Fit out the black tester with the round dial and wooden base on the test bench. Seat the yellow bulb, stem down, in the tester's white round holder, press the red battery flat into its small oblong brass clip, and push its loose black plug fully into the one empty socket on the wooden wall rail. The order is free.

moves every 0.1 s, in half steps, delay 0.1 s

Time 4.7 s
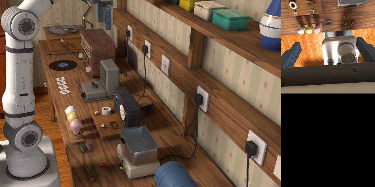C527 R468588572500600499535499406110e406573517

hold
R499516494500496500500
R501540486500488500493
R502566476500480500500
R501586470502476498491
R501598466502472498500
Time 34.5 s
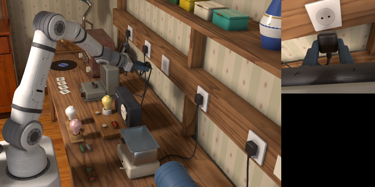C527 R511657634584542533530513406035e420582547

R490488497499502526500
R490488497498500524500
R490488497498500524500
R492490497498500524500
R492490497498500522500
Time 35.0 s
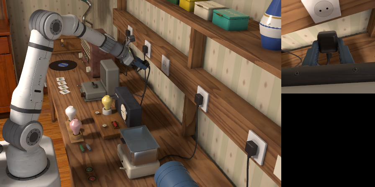C527 R509655634573560532526518405035e419581544

R491490495498500522500
R491488495499500526500
R492488497499500530500
R492488497497502532500
R490488497497502534500
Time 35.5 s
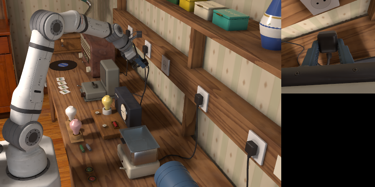C527 R507652633557577530520523405035e420580542

R488486497498500536500
R489486495498500536500
R490484497500500536500
R490484497499500534500
R492484497499500532500
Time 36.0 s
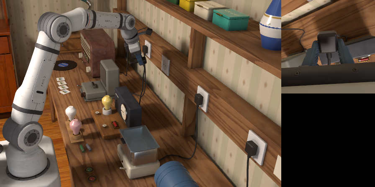C527 R504648632526592528510526404035e428584545

R494488497499500526500
R496492496498500520500
R496494498
hold
hold
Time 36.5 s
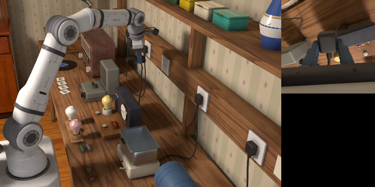C527 R503647631512596527506526404035e432586547

hold
R506492501501500492500
R512486503502500482500
R515480505501500474500
R517478506503500468500
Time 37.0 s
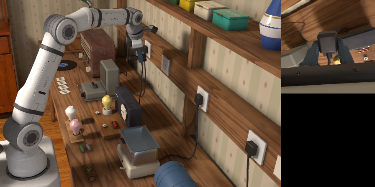C527 R505644632523593528509526404035e429585546

R519476506503500466500
R519476506502498464500
R521482506502498462500
R521486508502500462500
R519490506502500464500
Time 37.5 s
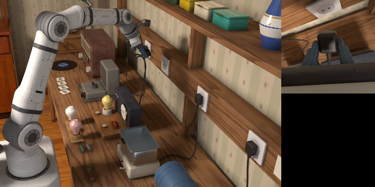C527 R510640634549582530518524405035e424582543

R517494506502500464500
R515500505503498466500
R515504505503498468500
R512508503503500470500
R510510503501500472500
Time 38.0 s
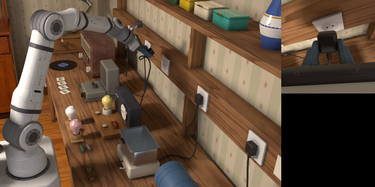C527 R515640636572562532526519405035e420580542

R508510503501500474500
R506512501502500476500
R506514501502498476500
R506518501501498474500
R504524500501500474500
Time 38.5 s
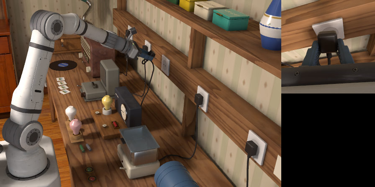C527 R516644636584543533531514406035e420581544

R504530500503500472500
R502534500503500468500
R502538502502500464500
R500538504502498464500
R500536502503498468500
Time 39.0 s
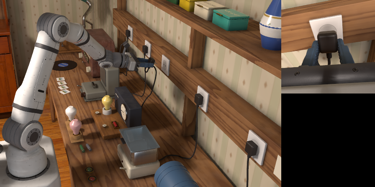C527 R517653636592517534534506406035e423585552

R500528500501498474500
R500518500502500480500
R500510500501500490500
hold
hold
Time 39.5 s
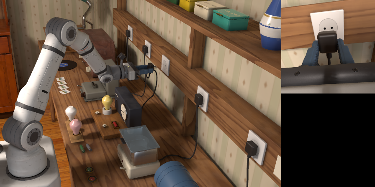C527 R517659637593500536536501407035e428591560

hold
R502472500
R504446500500502498500
R504428500
R504428502500502496500
R504436502
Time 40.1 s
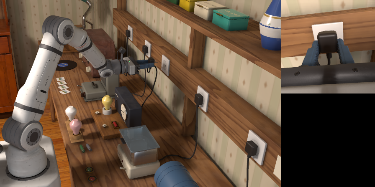C527 R518650637594500535535501406035e426588556

R504452500
R506492501
R508530503500500498500
R511562505
R511572505
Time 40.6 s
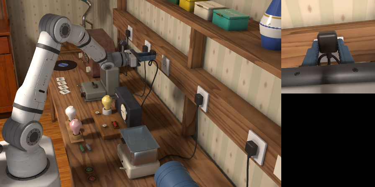C527 R519644637594499534534500406035e425587554

R508564503
R506550503
R504526500
R500508500
hold
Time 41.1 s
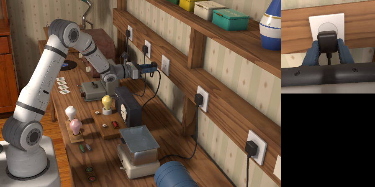C527 R521659638594498534534500406035e430593562

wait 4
R500498500
hold
hold
R515498505
R529500509
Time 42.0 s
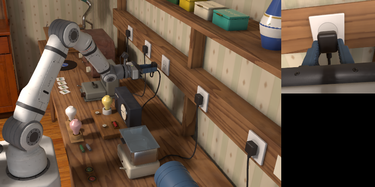C527 R521658638594498534534500406035e431594562

R531502511
R523500508
R515498505
R513498505
hold
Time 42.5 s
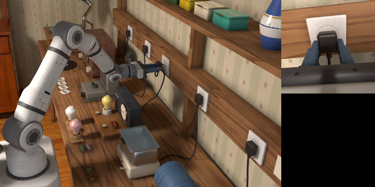C527 R528658641594498534534500406035e434596563

hold
hold
R500500500500500502500
R502500500
R508500501
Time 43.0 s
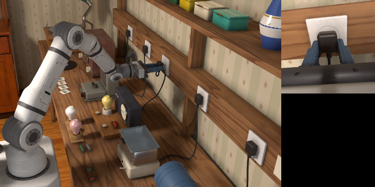C527 R529658641594499534534500406035e434596563

R517500504
R525500508
R533500511500500500500
R533500511
R537500512
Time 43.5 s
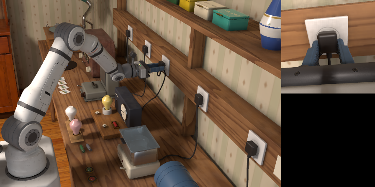C527 R531658642594498535535499406035e435597564

R540500514
R542500514
hold
hold
R523500508
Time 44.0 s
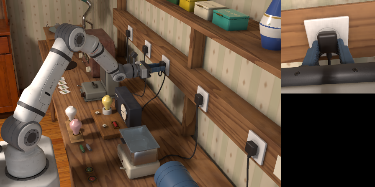C527 R532658642594498535535499406035e437598565

R510500503
R500500498
R492500497
R491500495
hold
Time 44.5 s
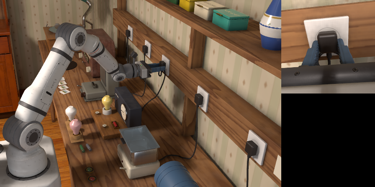C527 R532658642594498535535500406035e436597564

hold
R498498498500500500500
hold
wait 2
R500498500
hold
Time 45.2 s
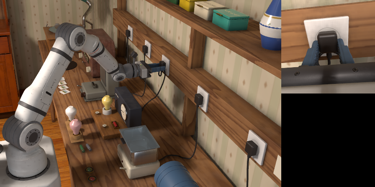C527 R532658642594498535535499406035e436597564

hold
hold
R500498498500500500523
hold
hold
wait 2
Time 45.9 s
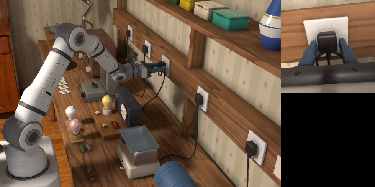C527 R532658642594498535535499406048e436597564

hold
R494500499
R475502490500500502500
R452500483
R433492477
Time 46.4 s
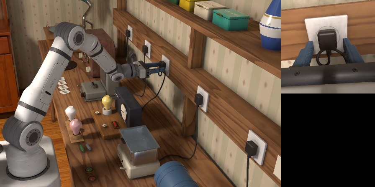C527 R527658640594499535535500406058e433595563

R427488473
R429482473
R435480474
R450482481
R467488487
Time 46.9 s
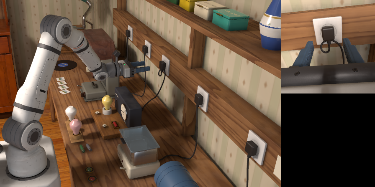C527 R510654634594499535535500406058e424588557

R485492493
hold
hold
hold
hold
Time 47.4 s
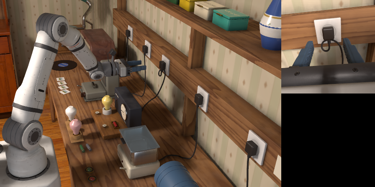C527 R507653633594499535535500406058e421586555

R500500500
hold
hold
hold
hold
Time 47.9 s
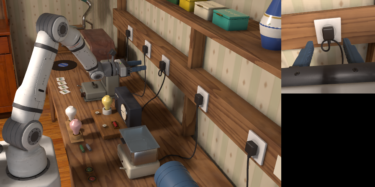C527 R507653633594499535535500406058e421586555

done
